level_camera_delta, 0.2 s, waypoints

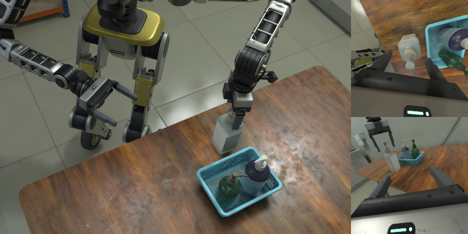R -86 911 708, 87 10 -48, -48 0 -88, 104. L 236 869 683, 1 100 0, 4 0 -100, 88. Camera 1042, 6 80 60, 100 -8 0

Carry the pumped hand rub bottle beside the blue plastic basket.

R500500500500500500500 L494457509500500500508
